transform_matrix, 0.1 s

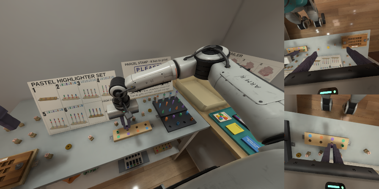R 427 -35 845, -1 0 -100, 2 100 0, 12. L 380 315 1093, 0 0 -100, 0 100 0, 128. Base. Head -19 42. Camera 149 -27 1311, 70 -24 -67, -33 -95 0
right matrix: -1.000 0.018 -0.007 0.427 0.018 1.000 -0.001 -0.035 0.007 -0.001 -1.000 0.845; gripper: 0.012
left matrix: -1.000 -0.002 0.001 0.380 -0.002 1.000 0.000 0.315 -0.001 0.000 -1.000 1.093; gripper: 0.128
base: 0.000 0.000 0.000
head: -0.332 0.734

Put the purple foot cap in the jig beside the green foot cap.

right matrix: -1.000 0.017 -0.003 0.427 0.017 1.000 0.003 -0.035 0.003 0.003 -1.000 0.839; gripper: 0.000
head: -0.329 0.733
